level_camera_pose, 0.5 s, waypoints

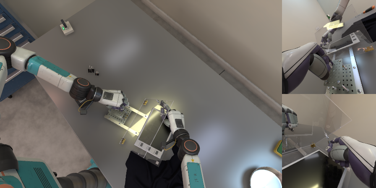R 38 845 217, -44 82 37, 13 -35 93, 0, tips 33 78 94, 28 112 115, 5 29 74, -8 26 69, -19 29 65. L -145 816 244, 32 94 -12, -94 33 9, 0, tips 21 -44 80, 20 -39 114, 6 -36 87, -9 -31 78, -20 -32 71. Camera 886, -7 93 36, 100 8 0
R509711304456582537513465593000t500500500i500500500m500500500r500500500l500500500 L464704311532594488406533509000t500500500i500500500m500500500r500500500l500500500

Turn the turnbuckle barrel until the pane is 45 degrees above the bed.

R509710299456582537513465593000t501500500i500499500l501500500 L463706312531594488406532508000t500499500i498492503m501500500l500500501
